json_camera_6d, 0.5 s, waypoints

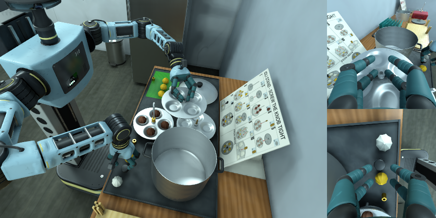R -153 205 738, -6 67 74, -96 -23 14, 38, tips 19 -27 131, 19 27 131, -19 27 131, -19 -27 131. L 90 -49 768, 21 95 -21, -96 16 -21, 27, tips 19 22 131, 19 -21 131, -19 -15 132, -19 15 132. Base. Camera 1556, 5 -67 -74
{"right": {"position": [-0.153, 0.205, 0.738], "rotation": [-0.265, 0.704, -0.659, -0.963, -0.233, 0.138], "gripper": 0.038, "thumb": [0.019, -0.027, 0.131], "index": [0.019, 0.027, 0.131], "middle": [-0.019, 0.027, 0.131], "ring": [-0.019, -0.027, 0.131]}, "left": {"position": [0.090, -0.049, 0.768], "rotation": [0.167, -0.250, -0.954, -0.964, 0.161, -0.211], "gripper": 0.027, "thumb": [0.019, 0.022, 0.131], "index": [0.019, -0.021, 0.131], "middle": [-0.019, -0.015, 0.132], "ring": [-0.019, 0.015, 0.132]}, "base": [0.000, 0.000, 0.000]}

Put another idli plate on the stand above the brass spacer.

{"right": {"position": [-0.153, 0.205, 0.738], "rotation": [-0.265, 0.704, -0.659, -0.963, -0.232, 0.139], "gripper": 0.038, "thumb": [0.019, -0.027, 0.131], "index": [0.019, 0.027, 0.131], "middle": [-0.019, 0.027, 0.131], "ring": [-0.019, -0.027, 0.131]}, "left": {"position": [-0.031, -0.057, 0.752], "rotation": [0.170, -0.252, -0.953, -0.963, 0.162, -0.214], "gripper": 0.027, "thumb": [0.019, 0.022, 0.131], "index": [0.019, -0.022, 0.131], "middle": [-0.019, 0.000, 0.126], "ring": [-0.019, -0.001, 0.126]}, "base": [0.000, 0.000, 0.000]}
